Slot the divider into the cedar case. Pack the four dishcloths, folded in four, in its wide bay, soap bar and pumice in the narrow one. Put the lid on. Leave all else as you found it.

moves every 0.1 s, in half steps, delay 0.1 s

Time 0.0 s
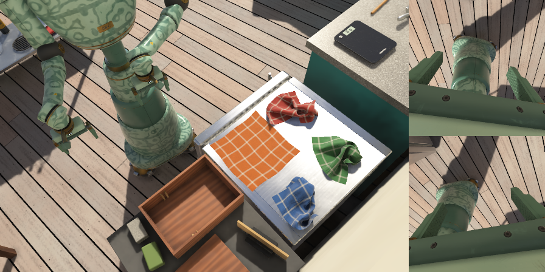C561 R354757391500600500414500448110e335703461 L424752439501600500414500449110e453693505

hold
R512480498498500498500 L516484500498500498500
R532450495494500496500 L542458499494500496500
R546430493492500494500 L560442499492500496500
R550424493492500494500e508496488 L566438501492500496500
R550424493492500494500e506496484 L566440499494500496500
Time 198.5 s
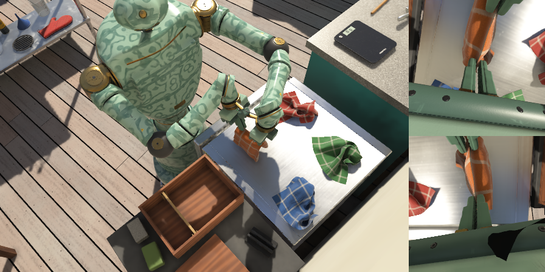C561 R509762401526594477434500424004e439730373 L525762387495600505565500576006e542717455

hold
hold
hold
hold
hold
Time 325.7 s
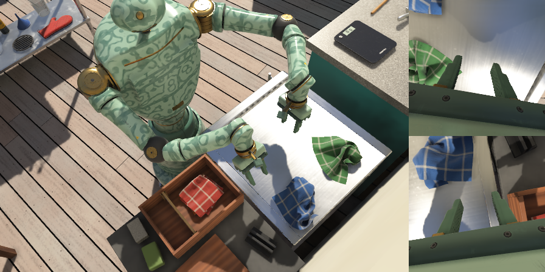C561 R519765351530588462424498435050e434736372 L552754397498599487438509578050e551711476

R480488504502488504500 L506510478496468506500
R480488504502488504500 L504510478496468506500
R480490504504488504500 L506508476496466506500
R480490504504488504500 L506508476496466506500
R482488504502486504500 L506510476496468506500
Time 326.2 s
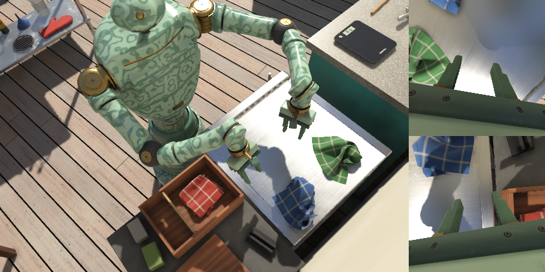C561 R514762352531590468432497427050e430737368 L554757390497598482417507555050e550711472

R482488504502486504500 L506510478498468504500
R482488506502488504500 L506508476496466504500
R480490504502488504500 L504508476496466506500
R480488502502486504500 L504514476494466504500
R480488502502484506500 L502520474494466500500
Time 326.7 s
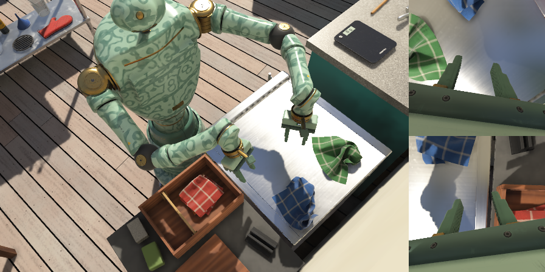C561 R509760354531591473442496419050e426737365 L556760384498598479404503526050e548712467

R480488502502484506500 L499522472492464500500
R482490502502484506500 L499522472492464500500
R482490502502484506500 L500520474492464498500
R480490502502484506500 L500520474492464498500
R480490502502484506500 L498522474494464500500
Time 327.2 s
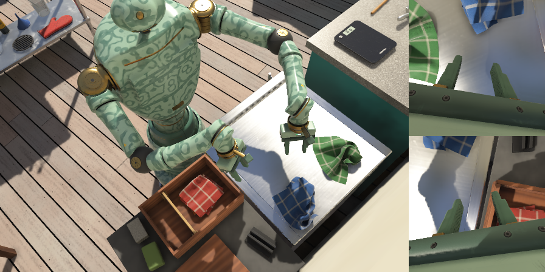C561 R505757354530593480455495411050e423736362 L556766376506596473400504493050e546715463

R482488502500484506500 L498522474494464500500
R480488502500484506500 L500522474492464500500
R480490504502484506500 L500522474492464500500
R480490504502484506500 L500522474492464500500
R480488502502484508500 L500520474492464498500
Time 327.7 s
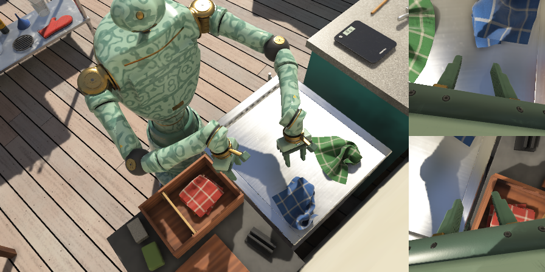C561 R500754355528595485469494405050e420734360 L556772369515594470409502460050e543717458

R480488500502484508500 L500520474492464498500
R482490502502486506500 L500520478494466500500
R488494502 L500512486496478500500
R496498502500496502500
R500498502500498500500
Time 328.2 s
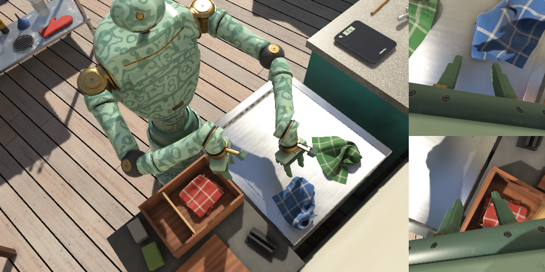C561 R495752355525596490480495402050e418732357 L556777363524593471423500437050e538719451

L500498502
R498500500 L500502500
L504516494e492502490
L508532488500498500500e484510480
L508540486500496500500
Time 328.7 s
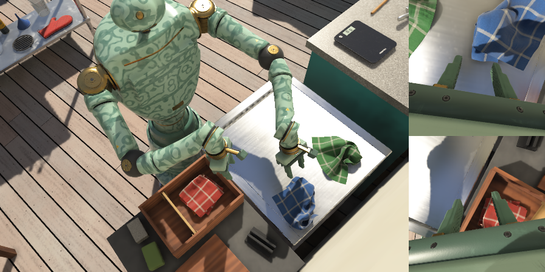C561 R495752355525596490481495402050e418732357 L557779362524593471423500437050e537720450

L510540486500496500500
L508534488500498500500
L504528492
L502516498
L502506500
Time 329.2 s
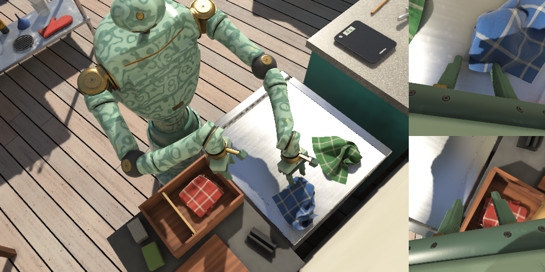C561 R495752355525596490481495402050e418732357 L559789359524593472424500435050e531725444

hold
L498498500
hold
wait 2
L500502500
L500504500
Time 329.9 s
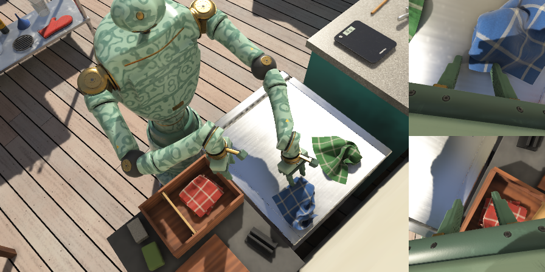C561 R496752355525596490481495402050e418732357 L559789359524593471424500435050e530725444

L500504500
L500504500
L500504498
L500504498
L502504500
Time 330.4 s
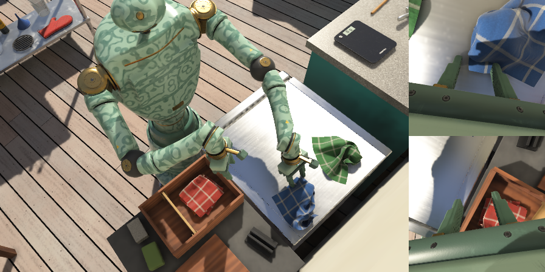C561 R496752355525596490481495402050e418732357 L559791359524593471424500435050e529726443

L502504500
L502506500
hold
L500504502
hold
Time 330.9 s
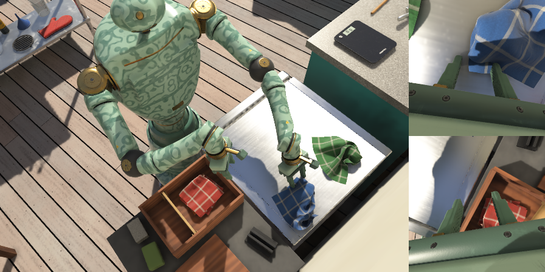C561 R495752355525596490481495402050e418732357 L560791358524593471424499435050e528726443

L500506502
hold
hold
L500506502502500500487
hold
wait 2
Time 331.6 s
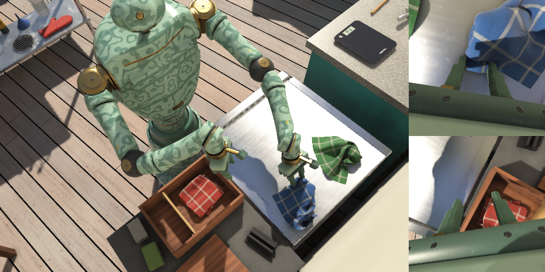C561 R495752355525596490481495402050e418732357 L559791358524593471424499435037e528726443

L500506502502500498490
L500504502502500498490
L502506504500500500497
hold
hold
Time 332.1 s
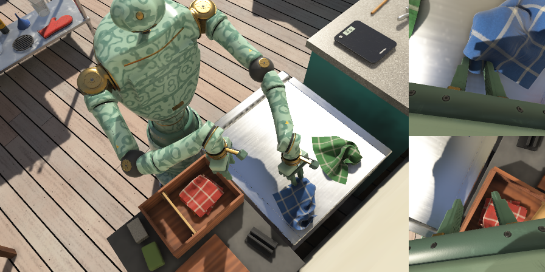C561 R495752355525596490481495402050e418732357 L559791358524593471424499435025e528726443

L500506502
L500506502502500498490
L500506502502500498490
L502506504502500500497
hold
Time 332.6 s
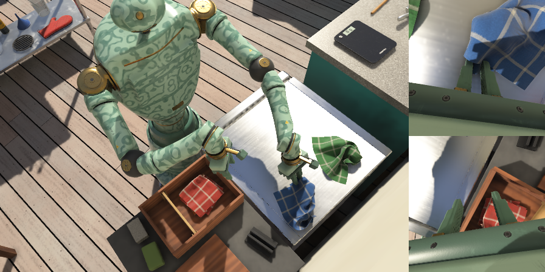C561 R495752355525596490481495402050e418732357 L559791358524593471424500435015e528726443

hold
L500506502
L500506502502498500494
L500506502502498500494
hold
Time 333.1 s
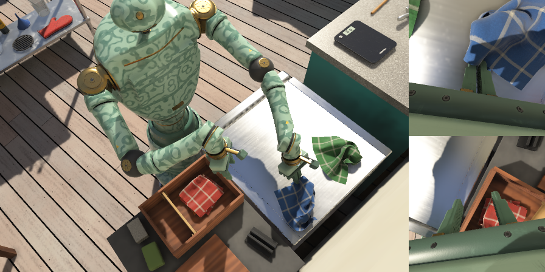C561 R495752355525596490481495402050e418732357 L559791358524593471424499435005e528726442

hold
hold
L500504504
hold
L502506502
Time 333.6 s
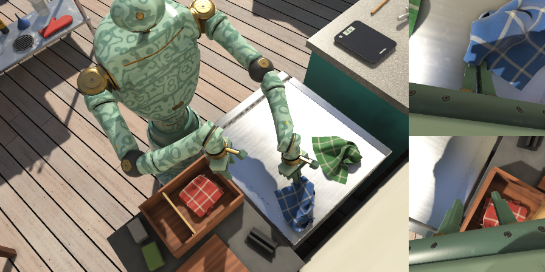C561 R495752355525596490481495402050e418732357 L559791358524593472424500435004e528726442

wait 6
L500504502
hold
L500506502
hold
hold
hold
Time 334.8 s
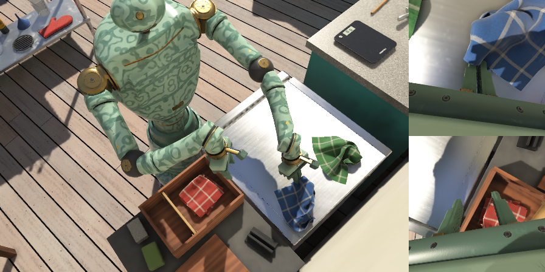C561 R495752355525596490481495402050e418732357 L560791358524593472424500434004e528726442

hold
hold
hold
hold
L500504502
hold
L500506502
hold
hold
hold
hold
hold
hold
hold
L500504502
hold
L500506502
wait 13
L500504502
hold
L500506502
hold
hold
hold
L500500500500500500500
hold
hold
hold
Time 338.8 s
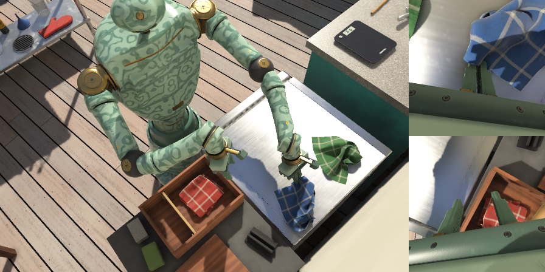C561 R496752355525596490481495402050e418732357 L560791358524593472424500434004e528726442

L500500502500500500505
hold
hold
L498500500500500500495
hold
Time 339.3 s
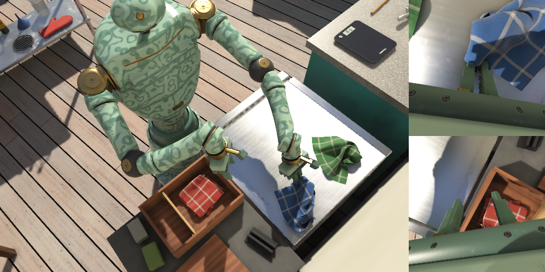C561 R496752355525596490481495402050e418732357 L560791358524593472424500434009e528726442

hold
hold
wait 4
L494496512500502498500
R500500500 L486492524500504498500
L485486530500506500500
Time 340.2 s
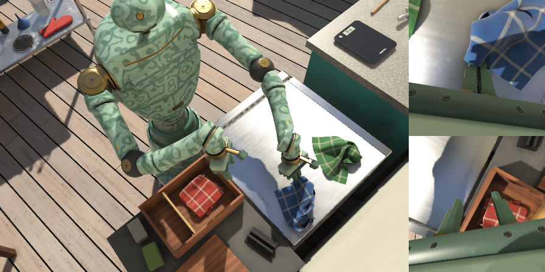C561 R495752355525596490481495402050e418732357 L559791359524593472424500435004e529726444

R500500500500500502500 L483484528500506500500
R500500500 L477486534502508500500
L473492545502510502500
L471494553504512502500
L471496553504512502500
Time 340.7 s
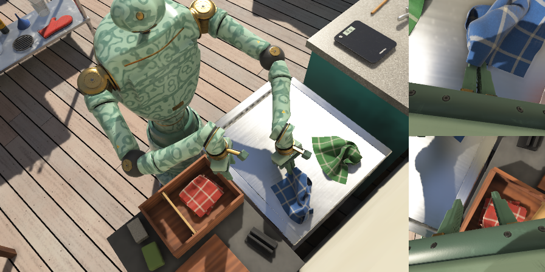C561 R496752355524597490481495402050e418731357 L553788368523593470420501440004e540725456

L469494551504512502500
R498498500500498500500 L471496551504514504500
R502500504500488500500 L477496550504516502500e523490544
R506502508500478502500 L483498550502518502490e521490546
R508502508500472504500 L487496548502520502500
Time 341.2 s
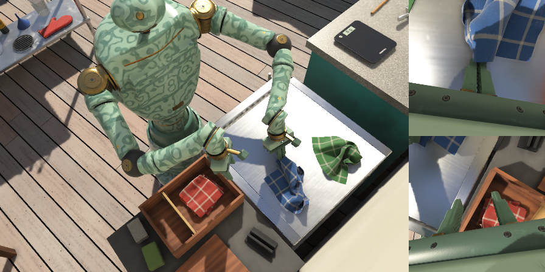C561 R496752355524597491485495401050e418732358 L546787382518594471413501451004e547723468

R510500508500472504500 L487498550504522502500
R510502508500472504500 L487498550504520502500
R508502508498470502500 L487498548502520502500
R508502510498470502500 L487498548502520502500
R506502510500472504500 L487498550502520500500
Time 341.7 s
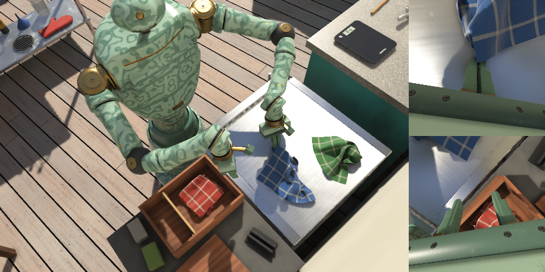C561 R499753357522597497512494401050e422732360 L542786395511595470405500467004e551722481

R508500508500472504500 L489498548502518500500
R508502508498472502500e516506512 L491498546502516500500
R508502508498472500500e516508514 L493498546502516500500
R508502508500472502500e514504512 L493498548500516502500
R508500508500472502500 L491498546500516502500
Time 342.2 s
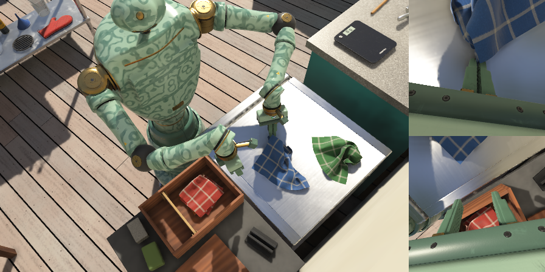C561 R501754359520598502538494407050e426733363 L540786408506595470401501483004e553721493

R508502508498470502500 L491498546500516500500
R508502508498470502500 L493496546500514500500
R506502508498474502500 L493498544500514500500
R504500506498484500500 L497500528
L498500510502504500500
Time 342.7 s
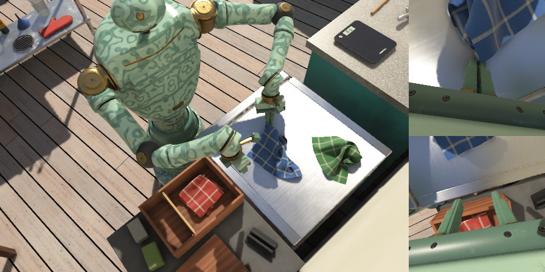C561 R503755361516598507561495421050e430732365 L538786420501595469400501497004e553720506

hold
hold
hold
R508518526500496502500
R517538550502492504500
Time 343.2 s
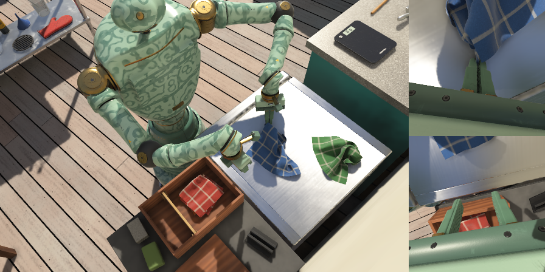C561 R504755361517598507563495422050e430732366 L537786421501595470400500499004e553720507

R523546562502492504500
R523544562502492504500
R521544560500492504500e523528542
R521546560500490504500
R521544560502490502500
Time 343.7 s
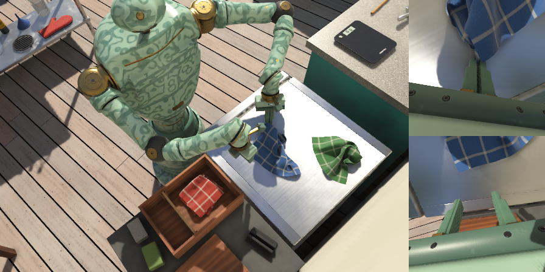C561 R509766376512599509569498427050e435738374 L537786421501595470400501499004e553720507

R521544556502492502500
R515544542500494502500
R509544528
R506544520500498500500
R506542516
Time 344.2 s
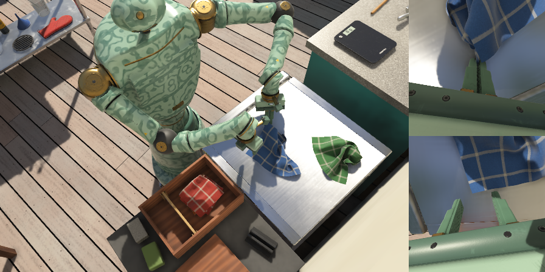C561 R514779388509599510573500432050e439744383 L537786421501595470400500499004e553720507

R502526510500498498500
hold
hold
R500498500
R500500500
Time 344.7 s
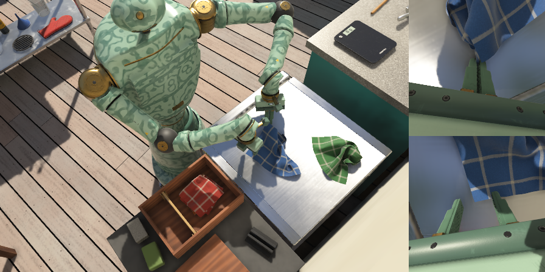C561 R515785390509599510574500433050e439747385 L537786421501595470400501499004e553720507

R500508502
R500518502500498500500
R500524504
R500522502500498500500
R498514502500498500500
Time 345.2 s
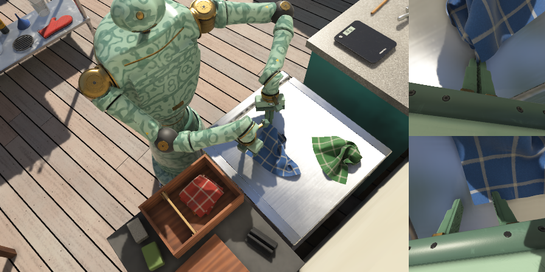C561 R515789391509599511575500434050e439748386 L537786421501595470400501499004e553720507

hold
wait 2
R500500500
R500502500
R500504502
R500506502
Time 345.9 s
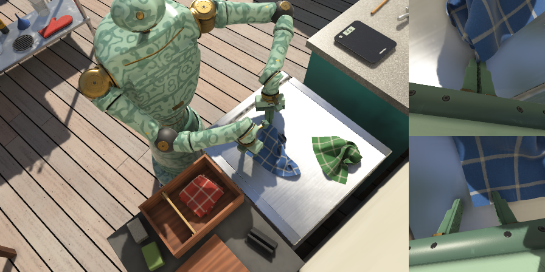C561 R515790391509599511575500434050e439748387 L537786421501595470400501499004e553720507

R500504502
R500504502
R500504502
R500504500
R500506500
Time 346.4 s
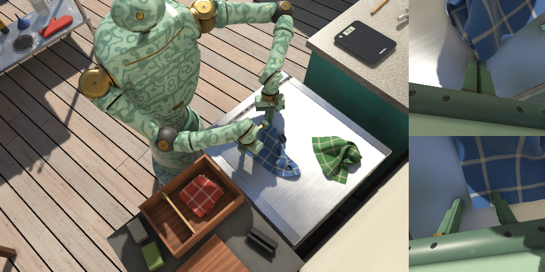C561 R515792391509599511575500434050e439749387 L537786421501595470400501499004e553720507

hold
hold
hold
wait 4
R498506500502500502488
hold
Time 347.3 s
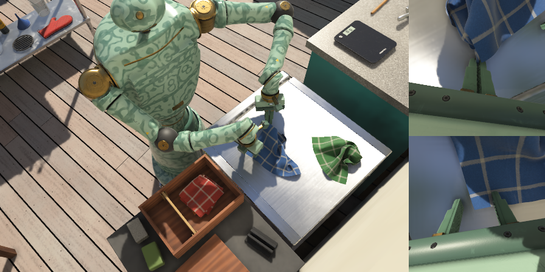C561 R515792391509599510575499434050e439749387 L537786421501595469400501499004e553720507

R498504502
hold
R498504500500500500487
hold
hold
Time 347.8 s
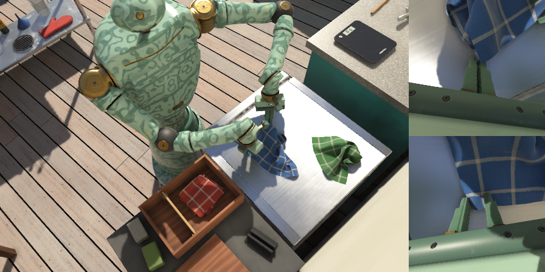C561 R515792391509599510575499434025e439749387 L537786421501595469400501499004e553720507

R498506500
R498506500502500502490
R498504500502500502490
R498504502500500500497
R498506502500500500500
hold
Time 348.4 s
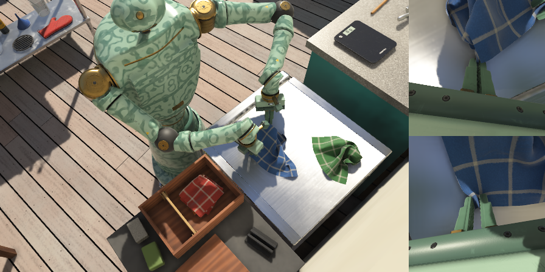C561 R515792391509599510575500434012e439749387 L537786421501595470400501499004e553720507

R498504500
R498504500502500502494
R498504500500500502494
hold
R498506500500500500495
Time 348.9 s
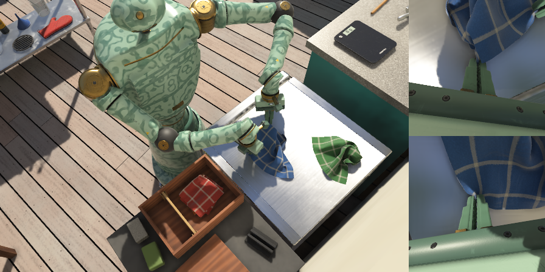C561 R515792391509599510576500435004e439749387 L537786421501595469400501499004e553720507

hold
R498504500
hold
hold
R498506500
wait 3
R492486496500502500500 L500482496500512498500
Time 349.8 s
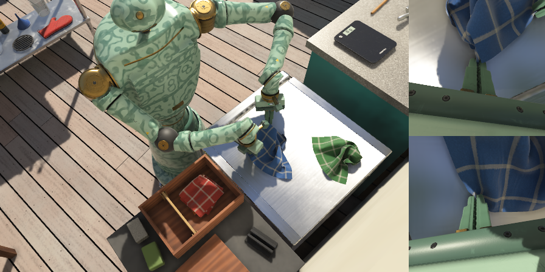C561 R515792391509599510576500435002e439749387 L537786421501595469400501499004e553720507

R488466494500504498500 L498464494502522498500
R486454494498504498500 L498456494502526498500
R486452496498504498500 L498458494502526498500
R488454494498504498500 L498458494502526496500
R488454494 L498456492502526496500
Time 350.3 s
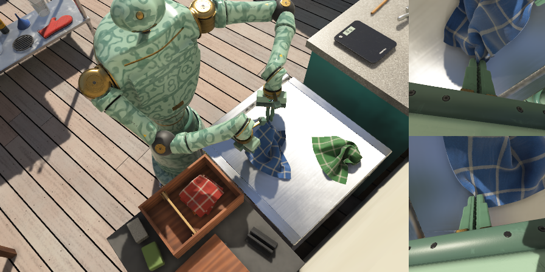C561 R512783390511599508574497432002e437748384 L537776420497596471402502518004e554717506

R482448494498504500500 L494452494502526496500
R476442496496506500500 L492450496502524496500
R476438498494506500500 L490448498500524494500
R476438498494504500500 L490448498500524494500
R476440498496504500500e489444454 L490448498500524494500
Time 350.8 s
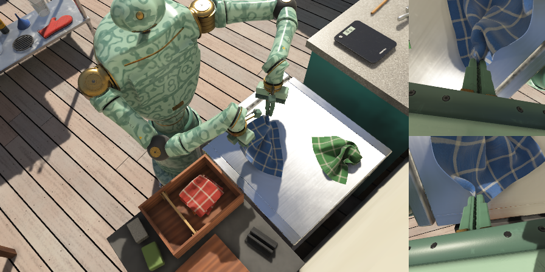C561 R507768389513599504571494429002e435742376 L536763418495596473409507540004e554712504

R474440498496506500500 L492448496500522496500
R474438496494506500500 L490446496500522496500
R476440498494504500500 L490448498500522494500
R476444502496504500500 L488450504500520494500
R474448508496504498500 L484452508500516494500
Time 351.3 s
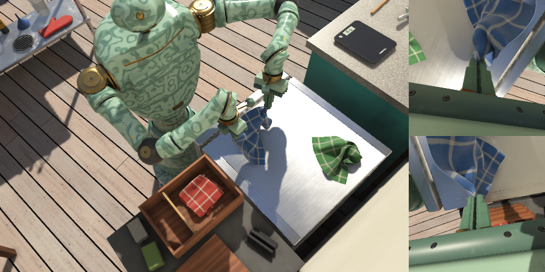C561 R501752388514599498568489427002e432727366 L533750418494596474419511558003e555706501

R474450510496504498500 L482452510498514494500
R474452510496504498500e490456484 L484454512498514496500
R474450510496504498500e490456486 L484454512498514496500
R474450510496504498500 L482454510498514494500
R474450510494504498500 L482454510498514494500
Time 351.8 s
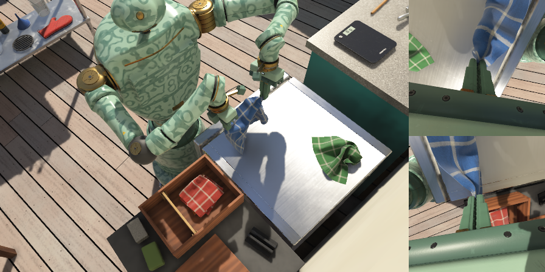C561 R494738391516599493564485425002e429715361 L529737421495596473428516568003e554701502

R476452510494504498500 L482454510498514496500
R476452510496504498500 L484452512498514496500
R476454508496504498500e482440494 L484456512498514494500
R484470506e486458496 L488472506
Re494484498
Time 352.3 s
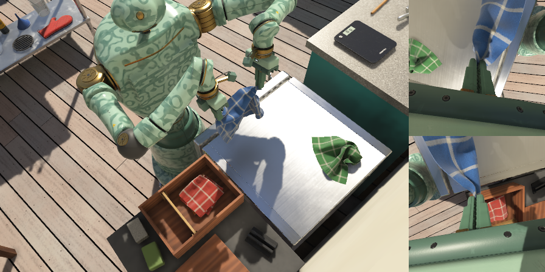C561 R488726393518598488561480424002e425699358 L525725423497596471438521576003e553695502

Le498494502
hold
R498498500500500498500
R498498502
hold
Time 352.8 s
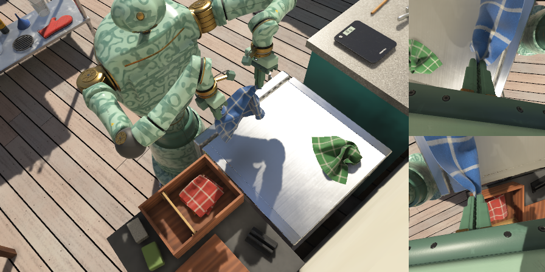C561 R488725393518598489561480424002e424697358 L525725423497596471438521576003e553693502

hold
hold
hold
hold
hold
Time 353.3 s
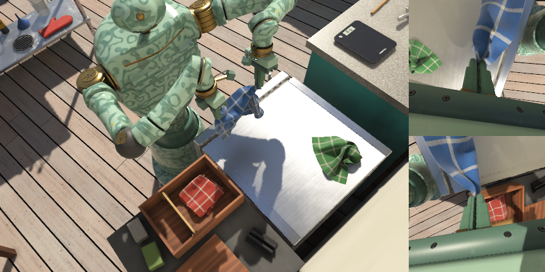C561 R488725393518598489561480424002e425697358 L525725423497596471438521576003e553693502

hold
hold
hold
hold
hold
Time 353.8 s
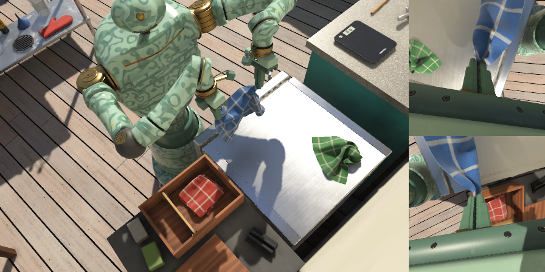C561 R488725393518598489561480424002e425697358 L525725423497596471438521576003e553693502

hold
hold
hold
hold
hold
